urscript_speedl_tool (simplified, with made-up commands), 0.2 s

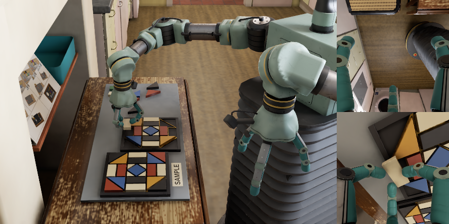R -151 800 1228, 0 100 1, 63 1 -78, 30, tips 0 -23 132, 23 13 133, -18 8 131. L 218 548 679, 0 100 0, -51 0 86, 142, tips 0 82 147, 71 -41 147, -71 -41 147. Base. Camera 1600, 1 52 85, 100 -1 0

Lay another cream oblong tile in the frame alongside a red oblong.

right: speedl(in_tool([-0.002, 0.039, 0.015, -0.03, 0.01, 0.29]), a=5)
right: rq_move(228)
right: set_thumb([0.000, 0.000, 0.000])
right: set_index([0.000, 0.000, 0.000])
right: set_middle([0.000, 0.000, 0.000])
left: speedl(in_tool([0.001, -0.002, 0.001, 0.00, 0.00, 0.00]), a=5)
left: rq_move(0)
left: set_thumb([0.000, 0.000, 0.000])
left: set_index([0.000, 0.000, 0.000])
left: set_middle([0.000, 0.000, 0.000])
set_base([0.000, 0.000, 0.00])
